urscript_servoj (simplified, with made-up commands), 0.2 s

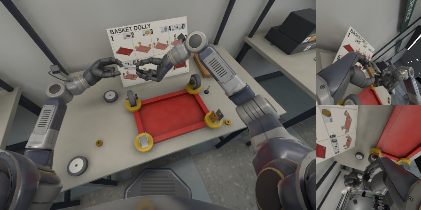R joints 22 62 -58 79 94 -77 139, 519 78 225, 2 100 -1, -12 -1 -99, 19, tips 15 28 124, 25 62 126, 7 62 125, -10 43 56, -22 42 50. L joints 73 39 -72 88 124 -52 6, 522 165 224, 0 -100 0, -100 0 -8, 34, tips 15 -22 125, 24 -71 125, 6 -72 126, -10 -40 66, -22 -39 60. Torso joints 551. Base. Head 0 57. Camera 103 1 598, 54 0 -84, 0 -100 0
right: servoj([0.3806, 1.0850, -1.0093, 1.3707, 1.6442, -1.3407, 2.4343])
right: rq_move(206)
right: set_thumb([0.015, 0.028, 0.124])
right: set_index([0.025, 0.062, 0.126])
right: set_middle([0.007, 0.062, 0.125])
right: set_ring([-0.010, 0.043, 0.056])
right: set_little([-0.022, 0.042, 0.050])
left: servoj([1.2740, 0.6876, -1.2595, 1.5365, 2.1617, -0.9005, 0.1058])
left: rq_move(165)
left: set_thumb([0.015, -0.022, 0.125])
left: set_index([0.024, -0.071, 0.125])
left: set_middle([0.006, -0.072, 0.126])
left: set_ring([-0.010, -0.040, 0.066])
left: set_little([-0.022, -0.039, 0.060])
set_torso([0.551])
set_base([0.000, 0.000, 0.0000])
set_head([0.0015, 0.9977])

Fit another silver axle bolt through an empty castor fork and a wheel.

right: rq_move(246)
right: set_thumb([0.016, 0.042, 0.120])
right: set_index([0.022, 0.053, 0.123])
right: set_middle([0.006, 0.055, 0.123])
right: set_ring([-0.011, 0.043, 0.056])
right: set_little([-0.021, 0.041, 0.051])
left: servoj([1.2761, 0.6913, -1.2551, 1.5261, 2.1697, -0.9135, 0.0984])
set_base([0.000, 0.000, 0.0003])
